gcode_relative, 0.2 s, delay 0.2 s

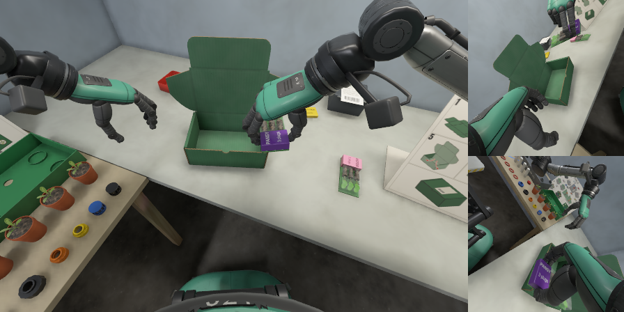R 388 -95 220, 14 -9 -99, 10 99 -7, 51, tips 14 10 124, 23 76 126, 6 76 126, -10 43 56, -22 42 51. L 443 199 198, 0 0 -100, -57 82 0, 56, tips 15 -11 124, 21 -83 125, 4 -83 125, -12 -83 121, -28 -86 109. Base. Head -3 46. Camera 135 -2 504, 59 -4 -80, -5 -100 1

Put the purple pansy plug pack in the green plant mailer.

T1 G91 G1 X0.0 Y0.0 Z0.0 A0.0 B0.0 C0.0 S36.0
T2 G91 G1 X0.0 Y0.0 Z0.0 A0.0 B0.0 C0.0 S56.8
M100 (base) 11.4 19.4 -1.2
